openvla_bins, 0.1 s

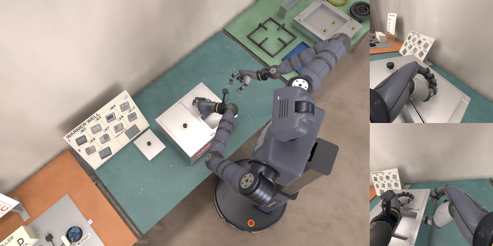R 273 -203 1646, -59 68 44, -59 -73 34, 41, tips 15 19 124, 24 75 125, 6 75 125, -10 40 66, -22 39 59. L 82 -135 1720, -32 -39 86, 94 -22 25, 12, tips 15 -34 124, 23 -57 124, 9 -65 126, -10 -43 56, -22 -42 51. Base. Camera 1737, -5 -38 -92

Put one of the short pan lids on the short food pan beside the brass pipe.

128 128 128 128 128 128 109 128 128 128 128 128 128 128 128 128 128 128 128 128 128 128 128 128 128 128 128 128 35 128 133 129 128 127 128 129 123 130 128 128 128 128 128 128 128 128 128
